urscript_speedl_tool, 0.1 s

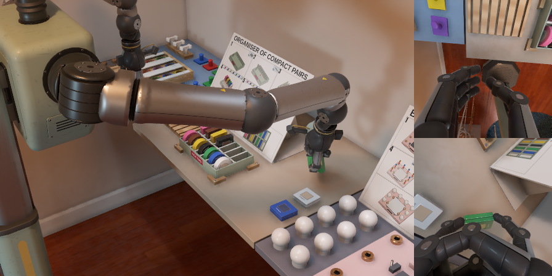R 276 931 1324, -10 90 44, 5 -43 90, 50, tips 0 -42 140, 23 -44 48, 0 26 149, -23 -45 45. L -261 853 1612, 0 100 0, 54 0 -84, 10, tips 0 15 145, 23 -13 147, 0 -13 147, -23 -13 146. Base. Camera 1020, -2 55 84, 100 3 0

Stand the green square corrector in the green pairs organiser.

speedl(in_tool([0.181, -0.024, -0.004, -0.24, 0.58, 1.06]), a=5) # right
rq_move(183) # right
set_thumb([0.000, 0.000, 0.000]) # right
set_index([0.000, 0.000, 0.000]) # right
set_middle([0.000, 0.000, 0.000]) # right
set_ring([0.000, 0.000, 0.000]) # right
speedl(in_tool([0.000, 0.000, 0.000, 0.00, 0.00, 0.00]), a=5) # left
rq_move(235) # left
set_thumb([0.000, 0.000, 0.000]) # left
set_index([0.000, 0.000, 0.000]) # left
set_middle([0.000, 0.000, 0.000]) # left
set_ring([0.000, 0.000, 0.000]) # left
set_base([0.000, 0.000, 0.00])
